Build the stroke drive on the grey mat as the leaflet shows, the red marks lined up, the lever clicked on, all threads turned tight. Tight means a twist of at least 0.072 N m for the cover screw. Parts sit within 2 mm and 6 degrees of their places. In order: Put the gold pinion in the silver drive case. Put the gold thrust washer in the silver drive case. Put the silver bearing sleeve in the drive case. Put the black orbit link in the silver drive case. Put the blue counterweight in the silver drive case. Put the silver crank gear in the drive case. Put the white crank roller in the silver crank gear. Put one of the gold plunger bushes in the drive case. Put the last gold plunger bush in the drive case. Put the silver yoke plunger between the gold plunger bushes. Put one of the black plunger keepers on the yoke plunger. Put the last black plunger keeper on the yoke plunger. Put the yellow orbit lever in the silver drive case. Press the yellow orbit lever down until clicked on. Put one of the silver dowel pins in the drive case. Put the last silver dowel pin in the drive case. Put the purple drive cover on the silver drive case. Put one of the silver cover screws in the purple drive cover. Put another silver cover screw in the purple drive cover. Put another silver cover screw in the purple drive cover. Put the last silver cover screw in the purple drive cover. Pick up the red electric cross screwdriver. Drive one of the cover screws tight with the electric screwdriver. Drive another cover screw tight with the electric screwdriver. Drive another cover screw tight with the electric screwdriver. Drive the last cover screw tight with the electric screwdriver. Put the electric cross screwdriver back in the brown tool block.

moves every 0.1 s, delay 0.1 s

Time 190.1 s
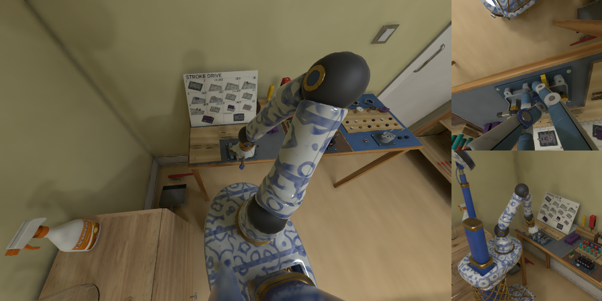C557 R519670355505597522426489567030t500533630i513512655m484507655e543537315 E486557

hold
R500505500m503500500
R500495500
R500486501m502500500
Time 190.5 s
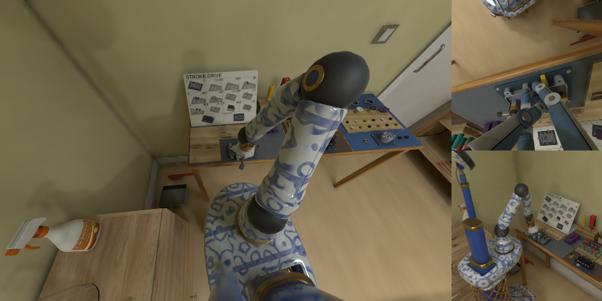C557 R520670355505597522427489567030t500533630i513512655m484508656e543537314 E486557

R499479504498502501500m500501500
R496480516498513501500m497502501e506499496
R494485529498525501500e504506512
R492493534499533501500e498511524
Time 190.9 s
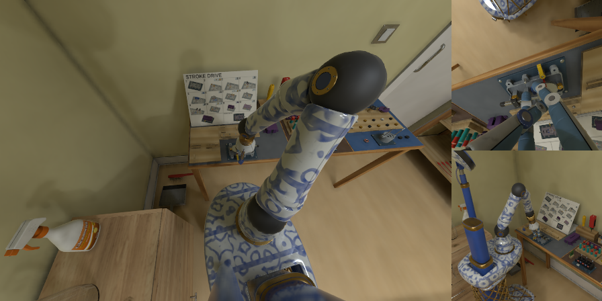C557 R519662358506598519433490573029t500533630i513512655m486508656e544535309 E486557

R492499534500536500500e493515530
R492505533501531499500e491517532
R493511529501523499500m500499500
R496514518501513499500
